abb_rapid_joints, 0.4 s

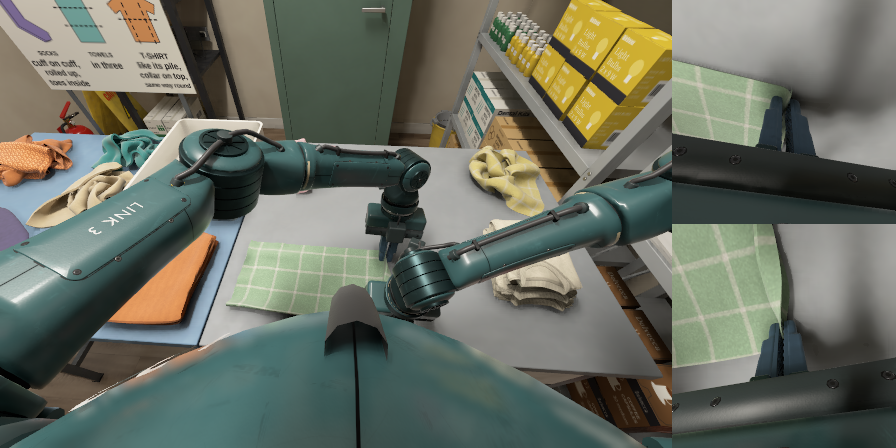R joints 83 30 -120 128 52 -69 111, 305 -85 837, 17 5 -98, -2 -100 -6, 3. L joints 79 -12 -108 52 101 -79 -120, 437 -89 837, -21 5 -98, -4 -100 -5, 6. Torso joints 428. Base. Head 3 51. Camera 105 4 1350, 63 3 -78, 5 -100 0
T_ROB_R: MoveAbsJ [82.7,29.7,-119.6,128.0,52.1,-68.7,110.7], vmax, fine, tool0;
T_ROB_R: g_MoveTo 3.2;
T_ROB_L: MoveAbsJ [78.7,-11.6,-108.2,51.9,100.8,-78.9,-119.8], vmax, fine, tool0;
T_ROB_L: g_MoveTo 6.2;
Set_torso [428.2];
Set_base [0.0,0.0,0.0];
Set_head [3.0,51.1];

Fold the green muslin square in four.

T_ROB_R: MoveAbsJ [85.5,29.9,-118.9,129.7,55.0,-69.3,110.9], vmax, fine, tool0;
T_ROB_R: g_MoveTo 0.9;
T_ROB_L: MoveAbsJ [80.4,-10.8,-107.2,53.9,101.2,-80.0,-118.7], vmax, fine, tool0;
T_ROB_L: g_MoveTo 1.3;
Set_base [0.0,-0.1,0.0];
